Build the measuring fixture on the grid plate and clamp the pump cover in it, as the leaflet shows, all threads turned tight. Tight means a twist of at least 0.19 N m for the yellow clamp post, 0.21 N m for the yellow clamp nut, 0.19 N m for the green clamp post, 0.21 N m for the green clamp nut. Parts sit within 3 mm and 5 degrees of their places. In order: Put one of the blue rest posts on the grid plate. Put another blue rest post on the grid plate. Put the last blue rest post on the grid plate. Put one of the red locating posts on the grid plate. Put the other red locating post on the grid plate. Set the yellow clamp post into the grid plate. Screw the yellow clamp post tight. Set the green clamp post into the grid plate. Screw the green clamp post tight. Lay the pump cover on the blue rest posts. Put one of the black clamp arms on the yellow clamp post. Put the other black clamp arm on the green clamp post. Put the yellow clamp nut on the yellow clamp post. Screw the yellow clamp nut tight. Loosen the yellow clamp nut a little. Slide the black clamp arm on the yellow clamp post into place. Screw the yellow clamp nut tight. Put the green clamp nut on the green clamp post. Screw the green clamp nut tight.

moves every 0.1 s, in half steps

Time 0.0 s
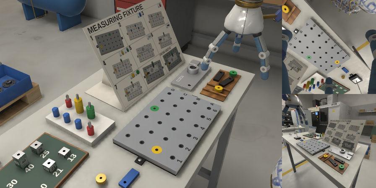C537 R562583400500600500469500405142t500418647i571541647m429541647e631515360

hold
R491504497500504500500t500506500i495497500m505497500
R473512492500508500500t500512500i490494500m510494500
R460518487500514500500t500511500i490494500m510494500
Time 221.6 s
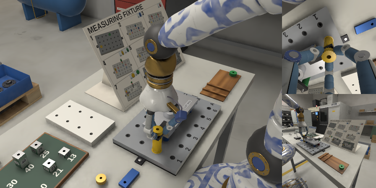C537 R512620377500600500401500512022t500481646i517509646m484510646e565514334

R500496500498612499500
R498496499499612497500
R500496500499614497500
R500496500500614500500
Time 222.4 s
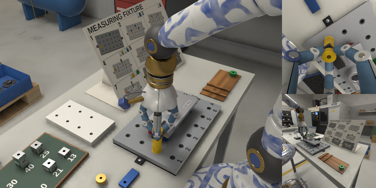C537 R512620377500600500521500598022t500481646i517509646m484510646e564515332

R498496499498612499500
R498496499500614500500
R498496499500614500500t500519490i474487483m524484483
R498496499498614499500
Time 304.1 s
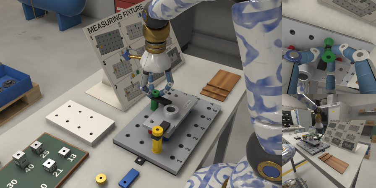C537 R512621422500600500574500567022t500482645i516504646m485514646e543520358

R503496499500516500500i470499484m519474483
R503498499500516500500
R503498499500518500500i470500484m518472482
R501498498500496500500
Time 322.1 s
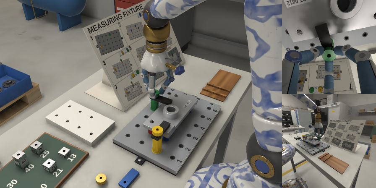C537 R512621421500600500403500476023t500481647i517510646m483510646e549520362

R500498500500508500500
R500498500500518500500
R500498500500530500500
R500498500500540500500
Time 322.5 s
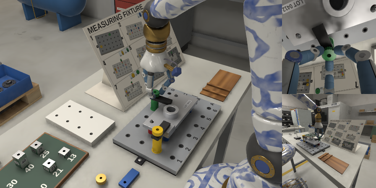C537 R512621421500600500400500492023t500481647i518509646m484511646e549520361

R500498500500542500500
R500498500500544500500m517486489
R500498500500544500500
R500498500500542500500
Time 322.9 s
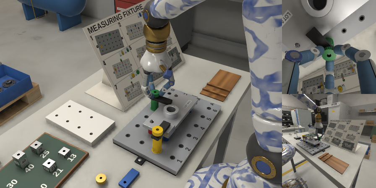C537 R512621421500600500403500524023t500481647i518508646m484511646e548520361

R500498500500542500500
R500498500500544500500i480493489m516485489
R500498500500544500500t500517492i478493489m517484489
R500498500500544500500t500519490i476492486m519482486
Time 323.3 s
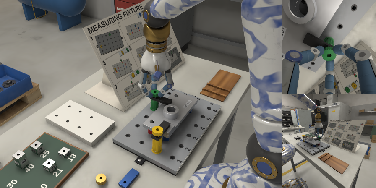C537 R512621421500600500415500553022t500481647i518508646m485511646e548520361

R498498499500544500500t500521489i473491484m522481484
R498498499500544500500t500522488i472490483m523480483
R500498500500542500500
R500498500500540500500i472491484m522479483
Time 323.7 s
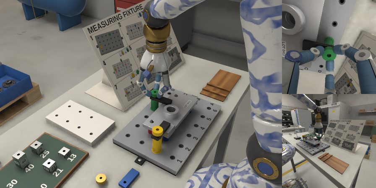C537 R512621421500600500436500577022t500481646i518507646m485511646e547520360

R500498500500532500500
R500498500500522500500
R500498500500516500500i471493484m521478483
R498498499500516500500
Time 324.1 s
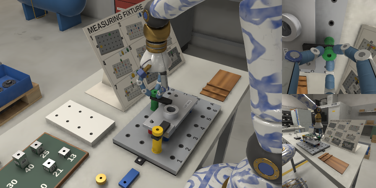C537 R512621421500600500448500586022t500481646i518507646m485511646e547520360

R498498499500516500500
R500498500500516500500i470494484m521477483
R500498500500516500500
R500500500500498500500i470495484m520476483
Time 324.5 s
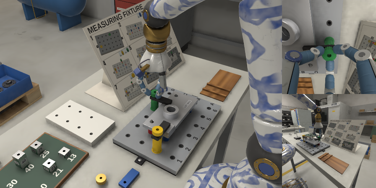C537 R512621421500600500457500590022t500481646i518507646m485511646e546520360

hold
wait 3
Rt500516492i479492488m519484487
Rt500506498i492498497m506493497
Rt500499500i500501500m499500500
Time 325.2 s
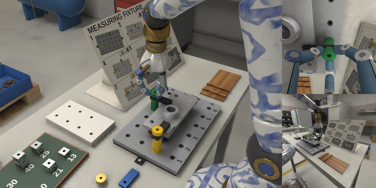C537 R512621421500600500453500588023t500481647i518508646m484511647e547520360

Rt500499500i500501500m499500500
Rt500498500i501501500m498500500
R500500500i501501500m498500500
Rt500495500i504504500m495502500
Rt500489500i509507500m490505500
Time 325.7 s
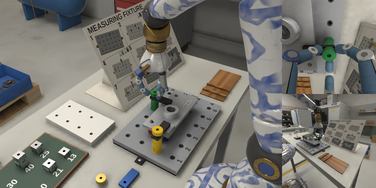C537 R512621421500600500454500589032t500476647i521511646m480513647e547520360

Rt500485500i513509500m486507500
Rt500483500i515509500m485508500
Ri510507500
hold
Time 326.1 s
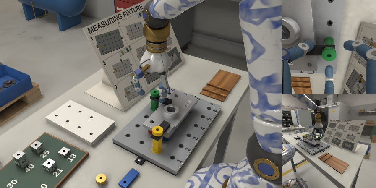C537 R512621421500600500454500589067t500458647i536520646m465521647e546520360

hold
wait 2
R500498500
R500494500
R500476500
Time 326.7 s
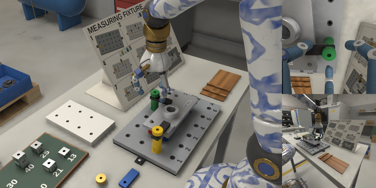C537 R512620421500600500454500589070t500457647i537522646m463522647e547520360

R500456500500496500500
R501436496500476500500
R505424493500456500500
R509426488500442500500
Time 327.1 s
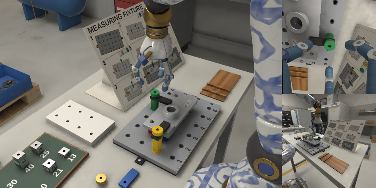C537 R512610421500600500444500583070t500457647i537522646m463522647e551518356

R510436484500436500500
R515448478500436500500
R517456470498436499500
R523462466498436499500
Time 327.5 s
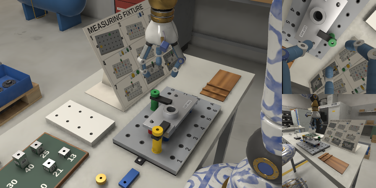C537 R516596416500600500410500544070t500457647i537522646m463522647e558516350

R527468461500434500500
R533478452500434500500
R535484447498438499500
R531490450498450499500
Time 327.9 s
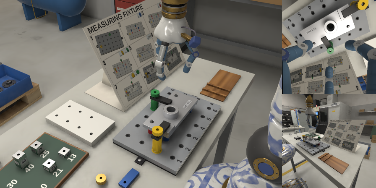C537 R522591406500600501400500498070t500457647i537522646m463522647e567514341

R525496460498466499500
R515500478498482499500
R505500493
hold
